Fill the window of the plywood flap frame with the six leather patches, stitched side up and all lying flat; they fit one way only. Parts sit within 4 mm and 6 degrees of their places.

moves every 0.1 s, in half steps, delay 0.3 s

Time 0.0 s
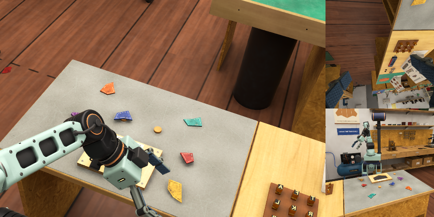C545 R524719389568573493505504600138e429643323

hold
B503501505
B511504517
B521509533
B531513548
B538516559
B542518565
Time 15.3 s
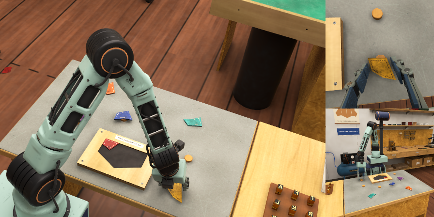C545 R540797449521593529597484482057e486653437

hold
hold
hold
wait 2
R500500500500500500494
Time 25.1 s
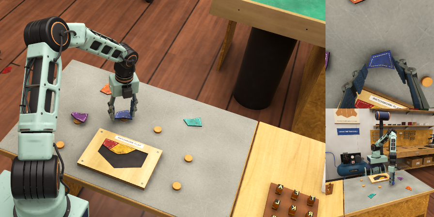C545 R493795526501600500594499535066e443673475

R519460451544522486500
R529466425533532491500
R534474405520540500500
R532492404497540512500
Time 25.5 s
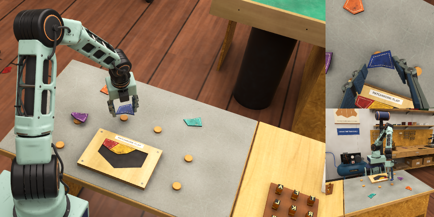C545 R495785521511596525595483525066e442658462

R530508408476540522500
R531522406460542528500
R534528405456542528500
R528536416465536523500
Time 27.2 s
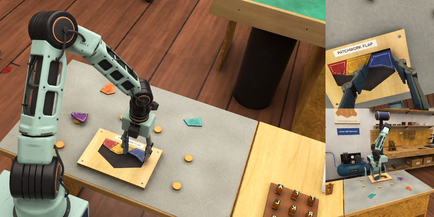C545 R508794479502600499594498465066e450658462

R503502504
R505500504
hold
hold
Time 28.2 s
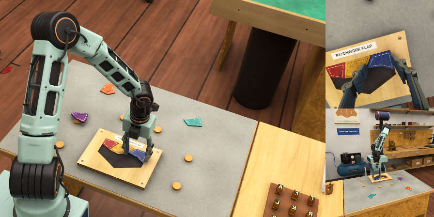C545 R508796480501600498594498465066e451660463

hold
hold
hold
R500480500
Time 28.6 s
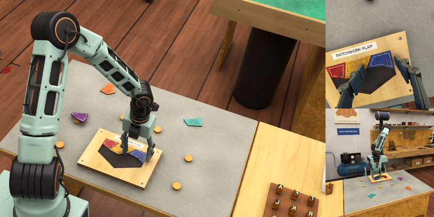C545 R508796480501600498594498465076e451660463

R505462504
R524452524504496495500
R550450548511488492500e501490489
R573454570519484483500
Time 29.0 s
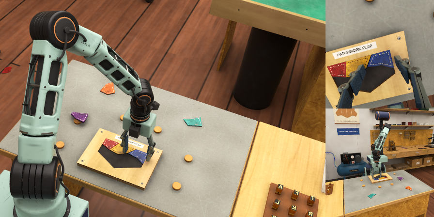C545 R508793480501600499594498465076e451659463

R586464580529482472503
R591470587534480465500
R596474592535480463504
R597482590527480466500
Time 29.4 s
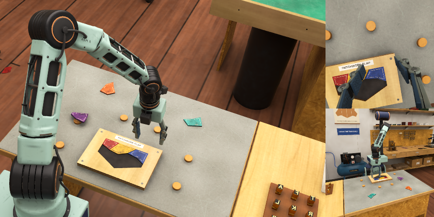C545 R521783492511599510596492473076e451656459

R597490590517480473500e560526513
R590504586499482488500e538564560
R577516581482484505503e531596585
R559522563472486518500e539610580
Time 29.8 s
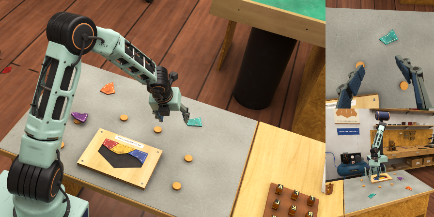C545 R541778511530589533595473484080e463654455

R545526541467490522500
R530526525469494523500
R520524518474496523500
R516526514477496520500
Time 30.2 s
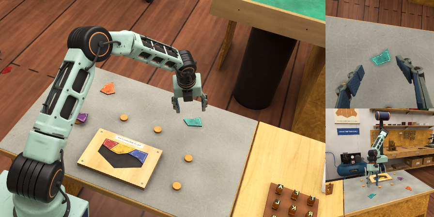C545 R557782526520595522598479499083e471674471

R508532511483496516500
R504538506489498510500
R501536503
R498526504
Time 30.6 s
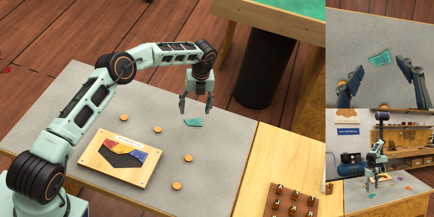C545 R561788530504600502600496504083e488697476

R499516502
hold
R502502501
hold
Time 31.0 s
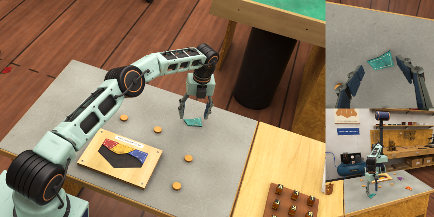C545 R561795530501600498600499505083e494709475

hold
R498512504
R497522505
R498524504
R500518500500498500496
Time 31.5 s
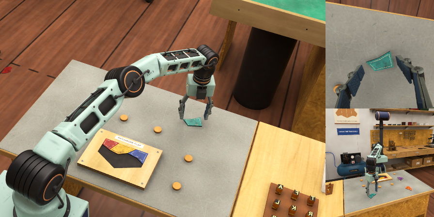C545 R561795530501600499600499505083e494709475

R500512500
R502506501
hold
hold
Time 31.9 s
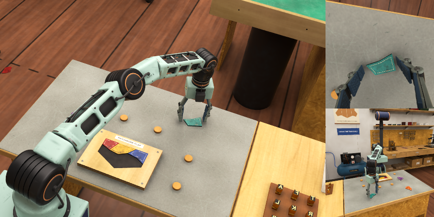C545 R561800531501600499600499505082e495712476

hold
hold
hold
R500500500500500500485
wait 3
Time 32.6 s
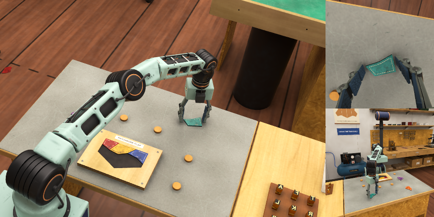C545 R561800531501600499600499506079e495712475

hold
hold
R500500500500500500494
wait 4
R500484500
R500470500503502499500
R495464497510502494500
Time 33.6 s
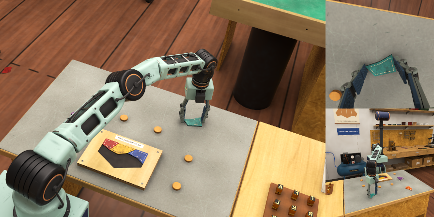C545 R561800531501600499600499506068e495712475

R489470495518504486500
R480470491522506482500e415392506
R474472485524508478500e415398498
R464472478528512478500e420390478
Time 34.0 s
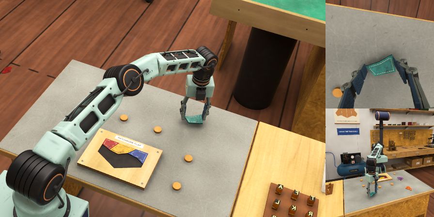C545 R561796531503600502600497505068e492705476

R450472470534516480500e435386454
R433472455534520485500
R413476441530526492500
R399484433520528505500
